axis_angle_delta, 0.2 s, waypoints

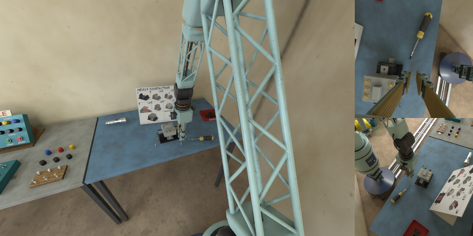R 636 -59 85, 1 1 -100, -100 3 -1, 18. Base. Head -20 38. Camera 61 180 725, 74 -27 -61, -34 -94 0

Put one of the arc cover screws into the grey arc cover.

position: -0.1 0.0 -2.3; rotation: -0.76 0.64 0.09 0.5
